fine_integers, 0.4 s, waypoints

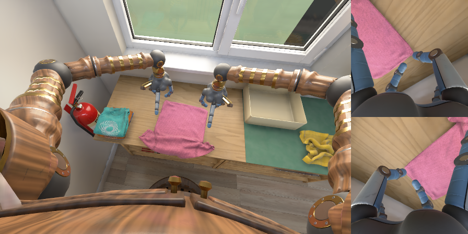R 642 -120 965, 0 1 -100, 1 100 1, 29, tips 0 -25 179, 146 0 157, 0 24 178, -146 0 158. L 677 188 966, -1 -1 -100, 1 100 -1, 30, tips 0 25 178, 146 0 157, 0 -25 178, -146 0 157. Base. Camera 103 10 1781, 46 7 -88, 15 -99 0
64164,-12005,96479,-179,-31401,-101,2921,0,-2478,17900,14635,-22,15730,-11,2403,17840,-14594,-12,15758,67672,18806,96551,-178,-31354,138,2996,0,2502,17845,14610,-21,15745,15,-2453,17837,-14634,2,15716,0,0,0

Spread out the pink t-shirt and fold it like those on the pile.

64081,-11642,88535,-177,-31401,-100,2922,0,-2427,17875,14631,-22,15746,-11,2442,17857,-14615,-12,15789,67596,18465,88568,-176,-31419,-13,3123,0,2498,17848,14660,-22,15707,15,-2490,17853,-14609,3,15739,5,22,3
